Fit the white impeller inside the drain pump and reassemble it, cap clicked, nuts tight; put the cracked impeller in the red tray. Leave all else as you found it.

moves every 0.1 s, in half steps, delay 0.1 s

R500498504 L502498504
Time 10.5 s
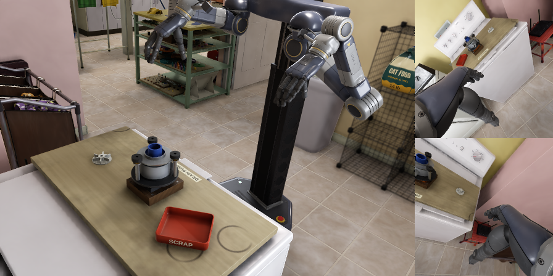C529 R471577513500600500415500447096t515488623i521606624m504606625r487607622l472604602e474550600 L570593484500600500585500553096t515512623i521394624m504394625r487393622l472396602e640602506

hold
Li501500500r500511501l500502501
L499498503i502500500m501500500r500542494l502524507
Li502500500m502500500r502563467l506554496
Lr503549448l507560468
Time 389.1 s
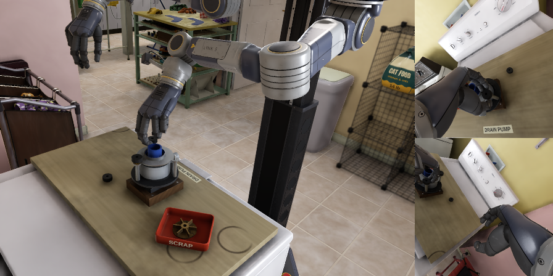C529 R420573478500600500470500405045t515517624i523577625m506577625r490540566l478539559e454530576 L470605430500600499551501586028t515475625i524432625m507432626r490460566l478461559e538545397

hold
hold
Lt500494500i499505500m500506500
L503498500500510500500
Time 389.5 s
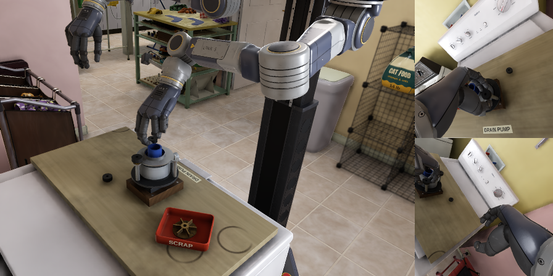C529 R420573478500600500470500405045t515517624i523577625m506577625r490540566l478539559e454530576 L470605430500600499551500586026t515474625i524433626m507433626r490460566l478461559e538545397

L500500500500550500500t500494500i500506500m500506500
L501500499500588500500t500498499i500501500m500502499e568480449
L504498499501606501500t501493498i500502499m500502498r500500499l501499499
L504500501503606500500t501488497i499503499m500504498r500500497l501499497e579472454
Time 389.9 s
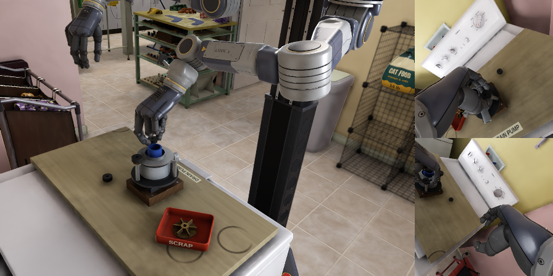C529 R420573478500600500470500405045t515517624i523577625m506577625r490540566l478539559e454530576 L470605430501600499589500545019t515471625i524437625m507437625r490460565l479461559e551542389

L503498500501590501500e555456470
L501498501501574501500i499505498m499505498r500500497l501500497
L501498501500568500500r500500497
L500498500501564501500l500500498
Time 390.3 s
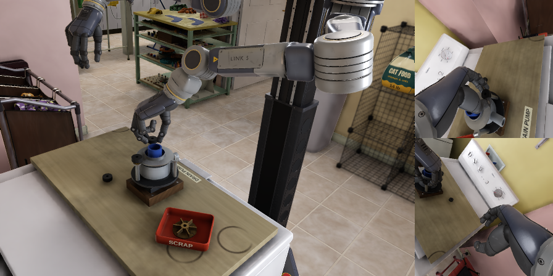C529 R420573478500600500470500405045t515517624i523577625m506577625r490540566l478539559e454530576 L470605430501600499599499485018t516470625i523438625m506437625r490460562l479460555e560534384

L501498499501560501500t499491497i500504499m500504499r500500497l500500498
L501496499501560501500t499490497l500500498
L500498500500564500500r500499497l500499498e492536506
L500498500500572500500l500499498
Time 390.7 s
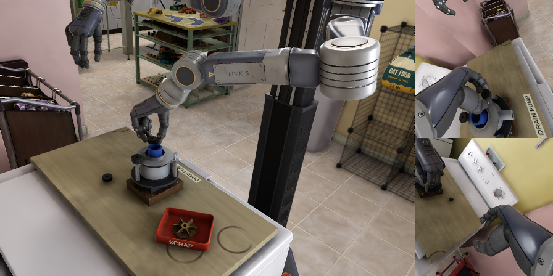C529 R420573478500600500470500405045t515517624i523577625m506577625r490540566l478539559e454530576 L470605430500600500582500443018t516470624i524438625m506437625r490460558l479460553e561539384

L500496503500578500500r500499498e468540519
L500498503501586501500
L501498501500600500500r500499499l500499499e420520544
L503498503500608500500
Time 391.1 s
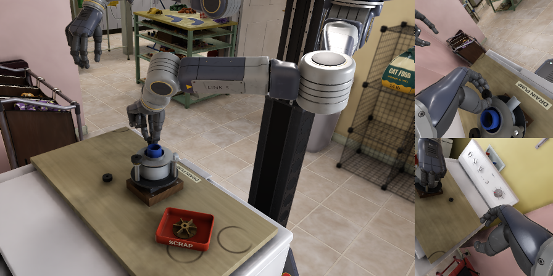C529 R420573478500600500470500405045t515517624i523577625m506577625r490540566l478539559e454530576 L470605430499600500530500404018t516470624i524438625m506437625r490459557l478459551e550547390

L501498504500610500500e394486573
L501498504500610497500t498490497r499498499
L501496504499610499500
L503496506499590499500
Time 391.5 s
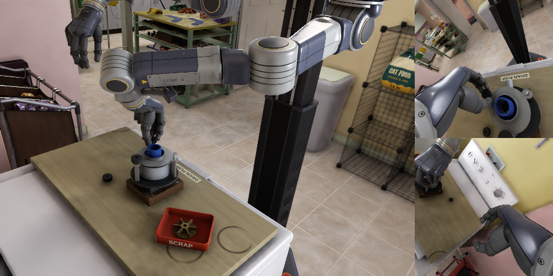C529 R420573478500600500470500405045t515517624i523577625m506577625r490540566l478539559e454530576 L470605430499600501450500413018t516469624i524437625m506437625r490457556l478458551e528544408

L504496504499548499500
hold
L506496503
hold
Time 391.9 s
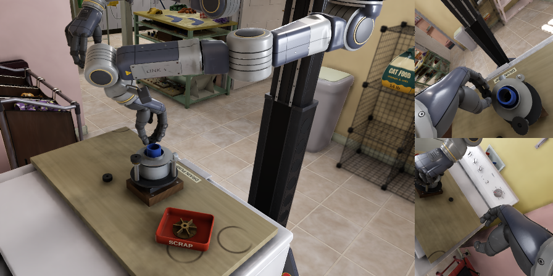C529 R420573478500600500470500405045t515517624i523577625m506577625r490540566l478539559e454530576 L470605430499600501433500426018t516469624i524437625m506437626r489457556l478458551e524543413

hold
L503496506499498499500t498495499i499503499m500503499
L503496506499490499500t500499500i500501500m500501500
L504496504500452500500t500501500i500499500m500499500e531502455
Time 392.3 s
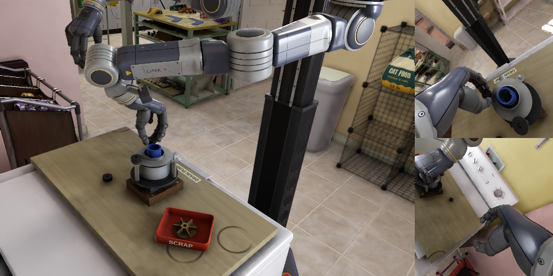C529 R420573478500600500470500405045t515517624i523577625m506577625r490540566l478539559e454530576 L470605430499600500436500424019t516470624i524437625m506437626r489457556l478458551e524543413

L504496501500412500500t500502500i500497500m500497500
L506494500501394499500t499503500i500496500m500495500e589516411
L508494500501390499500
L507494501500390500500e600508430
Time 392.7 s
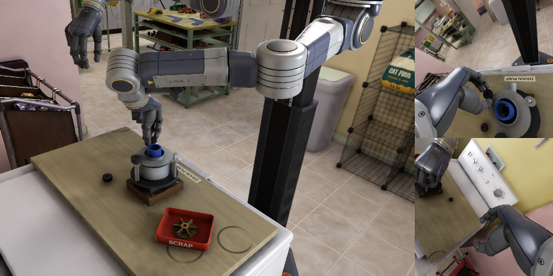C529 R420573478500600500470500405045t515517624i523577625m506577625r490540566l478539559e454530576 L470605430500600500504500400026t515474625i525432625m506433626r489457556l478458551e543546394

L504494501500392500500m500499500r500501502l500501501
L503496503500404500500i499500500e571476460
L503498503499414501500r500502506l501502505e548448472
L503500500499422501500r500501504l501501504
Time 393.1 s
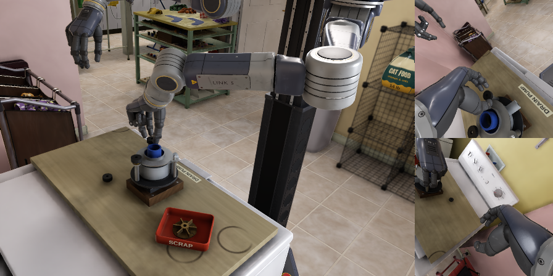C529 R420573478500600500470500405045t515517624i523577625m506577625r490540566l478539559e454530576 L470604430500600499571499429028t515474625i524432626m506432626r490458559l478460553e558540385

L503500500501434501500e508436494
L503500500501442501500r500500502l500500502
L504498501500444500500e486444509
L504500504501444499500r500500502e489486506
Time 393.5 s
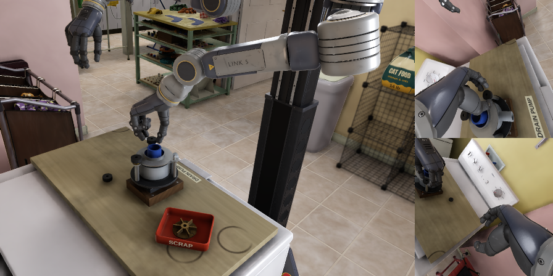C529 R420573478500600500470500405045t515517624i523577625m506577625r490540566l478539559e454530576 L470604430500600499595499469028t515474625i524432626m506432626r490459562l478460557e558526385

L503500503503440500500r500500502l501500502e493538501
Re497502497 L501500501501436501500r500500502e494572500
L500500497499430501500e483582509
L500500497499416501500r500501501l500500501
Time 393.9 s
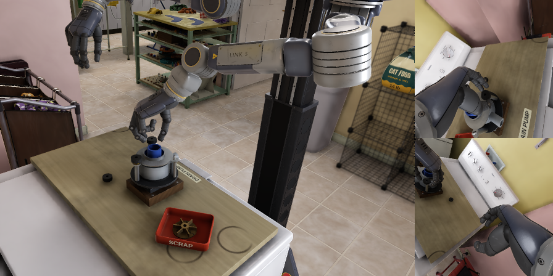C529 R420573478500600500470500405045t515517624i523577625m506577625r490540566l478539559e454530576 L470604430500600500599500517028t515474625i524432626m506432626r490459565l479461558e557538385

L501502499500402500500
L501502501499394499500r500501501e418530551
L501502501499396499500
L504502501497432500500e445514544
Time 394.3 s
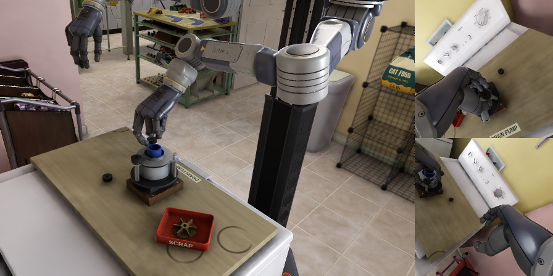C529 R420573478500600500470500405045t515517624i523577625m506577625r490540566l478539559e454530576 L470605430500600501560500580028t515474625i524432626m506432626r490460566l478461559e541546396

hold
L506498497499496499500
hold
Lt500496500i500504500m500504500
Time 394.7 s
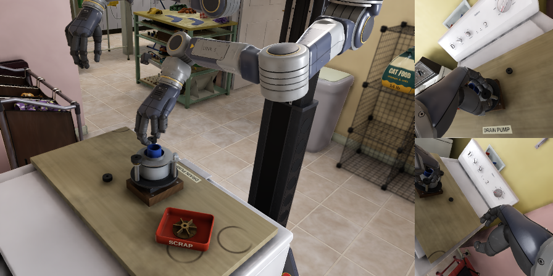C529 R420573478500600500470500405045t515517624i523577625m506577625r490540566l478539559e453530576 L470605430500600499550500586028t515474625i524432626m506432626r490460566l478461559e538546398

L501500501500502500500t500495500i500506500m500506500
L501500501500508500500t500495500i500506500m500506500
L503500500500544500500i500502500m500502500
L503500500501586499500t500496498i500502499m500502498e565478449
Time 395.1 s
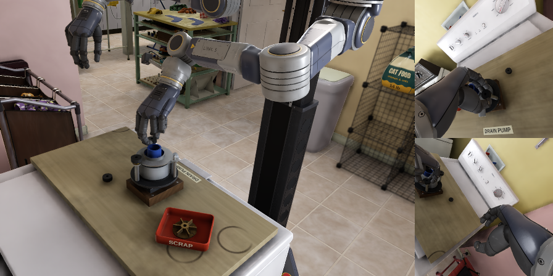C529 R420573478500600500470500405045t515517624i523577625m506577625r490540566l478539559e454530576 L470605430501600499563500578020t515471625i524437626m506436626r490460566l478461559e542545395

L504500499503606500500t501491497i499503498m500504497r500500497l501500498
L506498500501606501500t501490497i499503499m500505498e582472452
L503498500501592501500i499504499m500504499r500500497l501499497e556458469
L501498501501576501500r500500497
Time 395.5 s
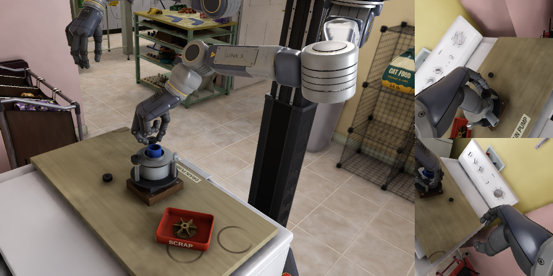C529 R420573478500600500470500405045t515517624i523577625m506577625r490540566l478539559e454530576 L470605430501600499599499513018t516469624i524437625m506436625r490460563l479460557e557538385

L501498501501568501500t499492498l501500498e525478489
L503498500501564501500r500500497l500500498
L501498499500562500500
L501498499499562501500t500493498i500503499r500499497l500500498
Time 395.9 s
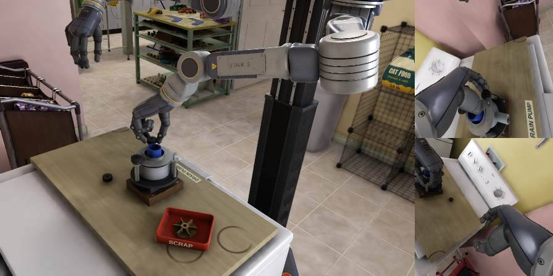C529 R420573478500600500470500405045t515517624i523577625m506577625r490540566l478539559e454530576 L470605430501600500593499464018t516470624i524437625m506437625r490460560l479460554e561536384

L500498500500566503500t499491498l500499498e496534504
L500498500501572501500i499504499r500499498l500499498
L501498501500578500500r500499498l500499498
L501498501500586500500e445532530
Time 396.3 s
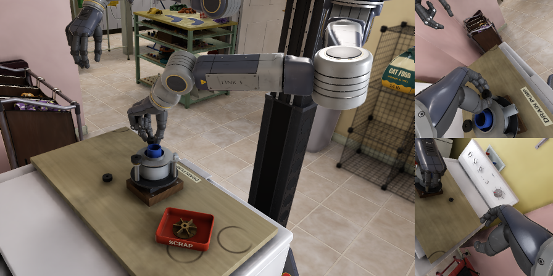C529 R420573478500600500470500405045t515517624i523577625m506577625r490540566l478539559e454530576 L470605430500600500562500422018t516470624i524437625m506437625r490459557l478459552e558545386

L500498500500600500500
L500498500500608500500r500498499e403500558
L501498501500610500500
L501498501499610499500
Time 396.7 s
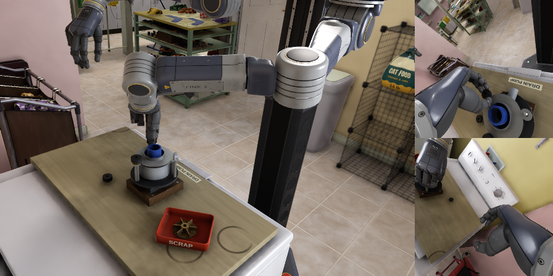C529 R420573478500600500470500405045t515517624i523577625m506577625r490540566l478539559e454530576 L470605429499600500489500401018t517469624i524437625m506437625r490457556l478459551e539546397

L503498500499610499500e394476604
L503496503499590499500
L503496503499546499500
L504496501499514499500t497492497
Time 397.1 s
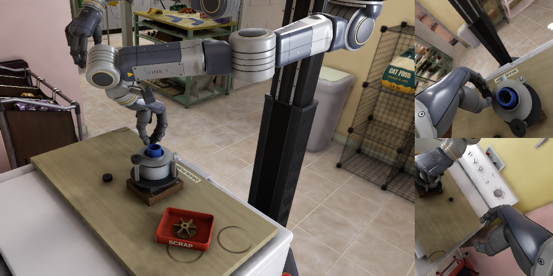C529 R420573478500600500470500405045t515517624i523577625m506577625r490540566l478539559e454530576 L470605430499600501434501425018t517469624i524436626m506436625r490457556l478459551e524543413

hold
hold
Lt497493498
L503498503499498499500t499497499i500503499m500502499
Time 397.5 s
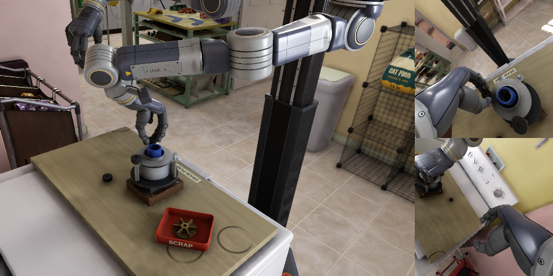C529 R420573478500600500470500404045t515517624i523577625m506577625r490540566l478539559e454530576 L470605429500600501433501426018t516469624i524436626m506436625r490457556l478459551e523543414

L504498501499490499500t501500500i500499500m500500499
L504496501497452500500t500502500i500498500m500498500
L504496501497412500500t500503500i499497500m500497500e569514416
L506494500500394500500t500503500i499497500m500497500
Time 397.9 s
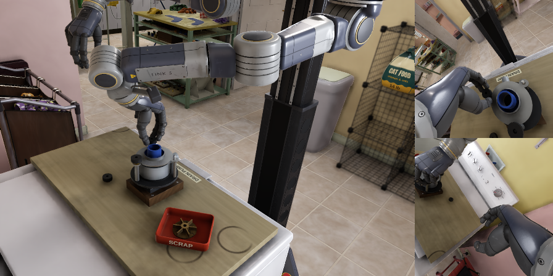C529 R420573478500600500470500405045t515517624i523577625m506577625r490540566l478539559e454530576 L469605430499600500463499407023t516471624i524433626m506434625r490457556l478459551e532544404

L508494500501390499500t500502500e599514418
L507494501500390500500i500499500m500499500r500502504l500501503
L504496501500394500500t499501500e590496446
L503496503501404501500t499501500r500502507l501502506e571476460
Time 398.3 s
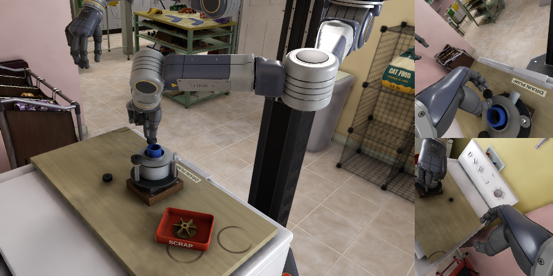C529 R420573478500600500470500405045t515517624i523577625m506577625r490540566l478539559e454530576 L470604429500600500544500410026t516473624i523432626m506432625r490459559l478459553e553545388

L504498501500414500500t499501500e552450470
L503500500500422500500r500500504l500500503
L503500500500432500500r500500502l500500502
L503498500501440501500r500500502
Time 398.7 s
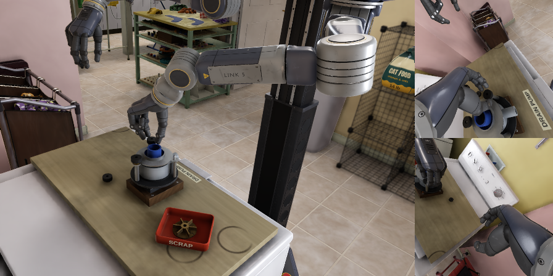C529 R420573478500600500470500405045t515517624i523577625m506577625r490540566l478539559e454530576 L470604430501600499587499450027t515474624i523432626m506432625r490459564l478461558e560533384

L504500501501444501500e487450507
L504500504500442500500l501500501e490486504
L503500503500438500500e492540500
L500500500500434500500e493572501
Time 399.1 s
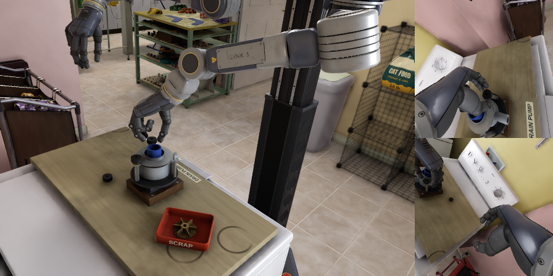C529 R420573478500600500470500405045t515517624i523577625m506577625r490540566l478539559e454530576 L470604430501600500600499492027t515474624i523432626m506432625r490459566l479461559e559531384

L500500497499430501500e480578511
L501502499499416501500
L501502499500400500500
L501502501500394500500e415526554
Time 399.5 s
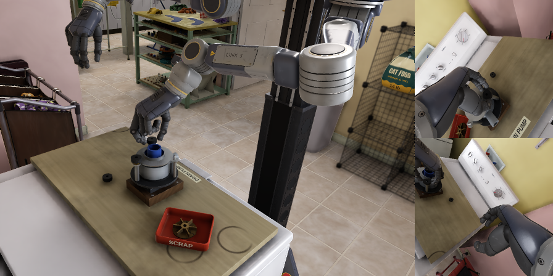C529 R420573478500600500470500405045t515517624i523577625m506577625r490540566l478539559e454530576 L470605430500600500585500553027t515474624i523432626m506432625r490459566l479461559e550544389

L501502501499400499500
L503502500499436499500
L506502500499476499500
hold
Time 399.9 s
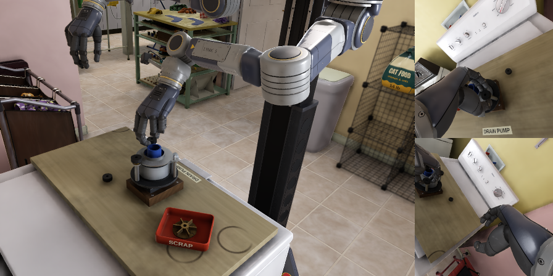C529 R420573479500600500470500405045t515517624i523577625m506577625r490540566l478539559e454530576 L470605430500600500551500586027t515474624i523432626m506432625r490459566l479461559e540548397

hold
hold
hold
L501498501500502500500t500497501i500506500m500505500
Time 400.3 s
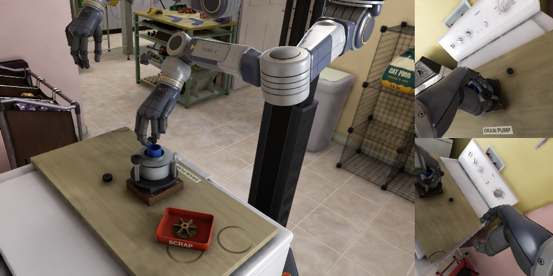C529 R420573478500600500470500404045t515517624i523577625m506577625r490540566l478539559e454530576 L470605430500600500550500586027t515474624i523432626m506432625r490459566l479461559e539548398

L503498500500512500500
L504500499500550500500t500496500i500506500m500505500e538486467
L504500499500588500500t500498500i500501500m501500500e565472449
L504498499500606500500t500494498i500502499m500501499l500500499
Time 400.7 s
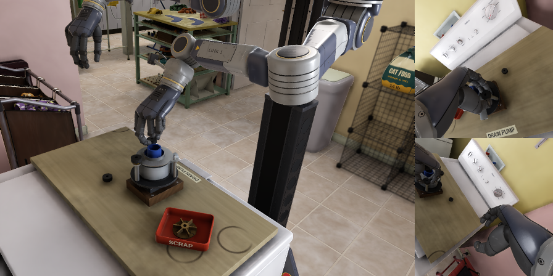C529 R420573478500600500470500405045t515517624i523577625m506577625r490540566l478539559e453530576 L470605430501600499578500563020t516472625i523438626m506437625r490459566l479461559e547544391

L504498499501606501500t500490497i500504498m500503498r500500497l500500497e579472454
L504500499501592501500t500490497i499505498m500504498e555458470
L504498499501576501500t499491498m500505499r500500497l501500497
L501498499501570501500i499506499r500500497l501499498
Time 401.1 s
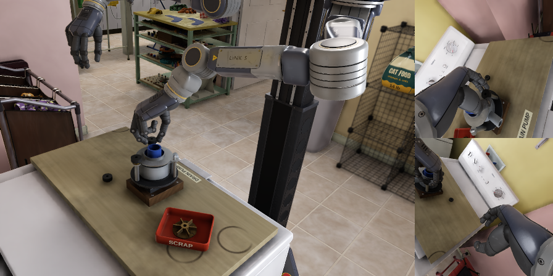C529 R420573478500600500470500405045t515517624i523577625m506577625r490540566l478539559e454530576 L470605430501600499600499498018t516470624i524437625m506437625r491460563l479461556e559537384

L501498499500566500500l500499498
L503498497500564500500r499500497l500500498
L503498497501562501500l500500498
L503498497501566501500i499505498m500504498r500499497l500499498
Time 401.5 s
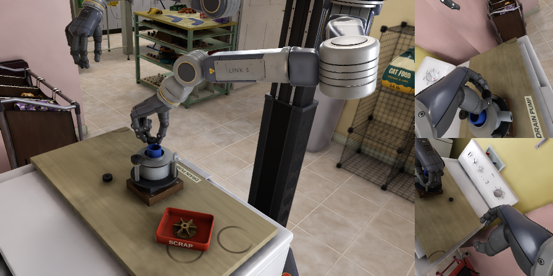C529 R420573478500600500470500405045t515517624i523577625m506577625r490540566l478539559e454530576 L470605430500600499587499451018t516470624i524438626m506437625r490460559l479460554e562540384

L501498499501576501500e477572520
L501498499501586501500
L503498497500596500500r500499498l500499499
L501498499500604500500
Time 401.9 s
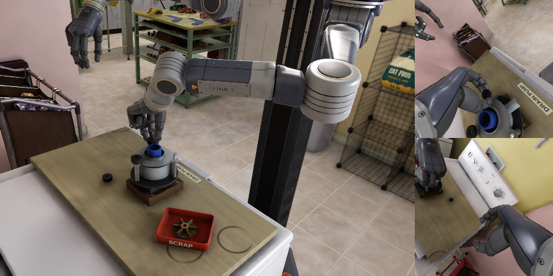C529 R420573478500600500470500405045t515517624i523577625m506577625r490540566l478539559e454530576 L470605430499600499549500413018t516470624i524437625m507437625r490459557l479459552e557550387

L501498499501608499500
L503498500501610499500e391466575
L503498500500610500500
L503498500500608500500
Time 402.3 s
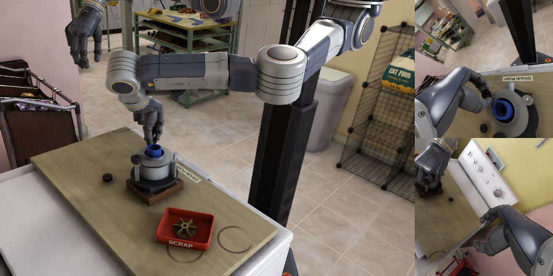C529 R420573478500600500470500405045t515517624i523577625m506577625r490540566l478539559e453530576 L470605429499600501460500408018t516469624i524437625m507436625r490458556l478458551e532546404

L504496501499572499500
L504496501499528499500
hold
hold
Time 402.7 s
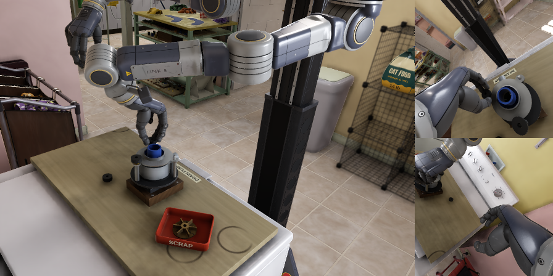C529 R420573478500600500470500405045t515517624i523577625m506577625r490540566l478539559e453530576 L470605429500600501433500426018t516469624i524437625m507436625r490458556l478458551e524544413

Lt499495499i499505499m500504499r499499500
L503496500500490500500t500498500i500502500m500502500r500499500
L503496500500450500500t501500500i500499500m500499500r500501500e532504456
L504496501500412500500t501502500i500498500m500498500r500501500
